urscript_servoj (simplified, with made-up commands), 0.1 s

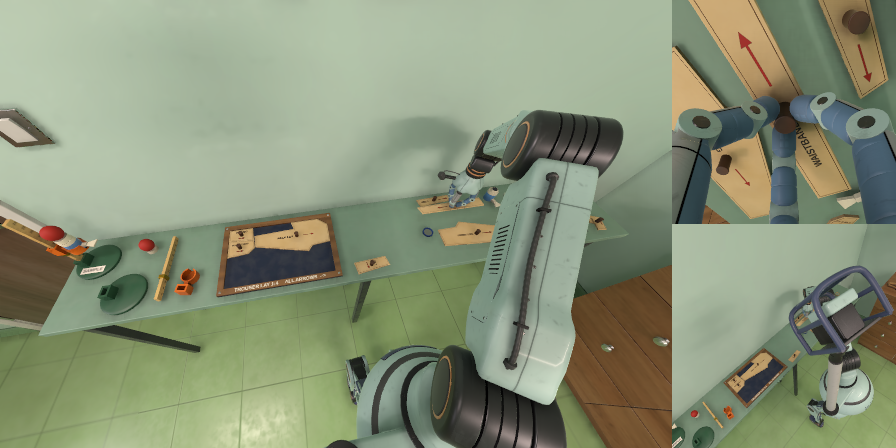R joints 33 49 73 5 51 20, 507 -337 68, 1 0 -100, 56 -83 1, 11, tips 0 -12 147, 12 7 147, -12 7 147. Torso joints 292. Base. Camera 43 197 713, 57 -10 -82, -17 -98 0
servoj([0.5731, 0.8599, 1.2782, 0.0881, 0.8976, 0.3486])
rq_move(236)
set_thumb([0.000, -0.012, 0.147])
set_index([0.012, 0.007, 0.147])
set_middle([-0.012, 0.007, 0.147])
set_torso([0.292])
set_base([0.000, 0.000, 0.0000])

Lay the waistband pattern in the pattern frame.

servoj([0.5199, 0.7460, 1.4342, 0.0858, 0.8531, 0.2081])
rq_move(255)
set_thumb([0.000, -0.007, 0.144])
set_index([0.005, 0.003, 0.143])
set_middle([-0.004, 0.003, 0.143])
